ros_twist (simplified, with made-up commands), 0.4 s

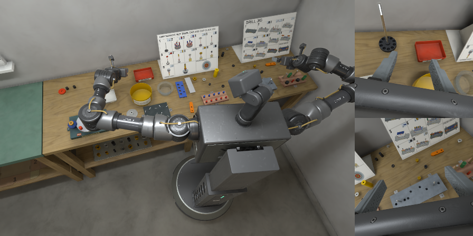R 526 -422 351, 77 -7 -64, -8 -100 0, 110. L 594 565 237, 76 -10 -65, -13 -99 0, 60. Base. Camera -313 333 1244, 47 -8 -88, -9 -100 4

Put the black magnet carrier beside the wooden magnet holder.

right_twist: {linear: {x: 0.000, y: 0.000, z: 0.000}, angular: {x: 0.00, y: 0.00, z: 0.00}}
right_gripper: {position: 0.110}
left_twist: {linear: {x: 0.000, y: -0.001, z: 0.000}, angular: {x: 0.00, y: 0.00, z: 0.00}}
left_gripper: {position: 0.060}
cmd_vel: {linear: {x: 0.000, y: 0.000}, angular: {z: -0.366}}
